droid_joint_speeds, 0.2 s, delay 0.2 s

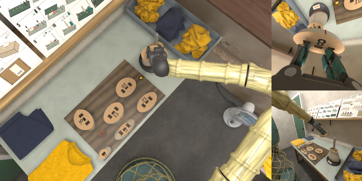R joints 131 58 41 119 56 62 -90, 777 -382 430, 63 -23 -74, 34 94 0, 47. Torso joints 822. Base. Camera 375 -90 1452, 24 -11 -97, -43 -90 -1

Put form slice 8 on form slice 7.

[0.01, 0.02, -0.11, -0.54, 0.87, -0.81, -1.68, 0.67, 0.001, 0.000, 0.000, 0.00]
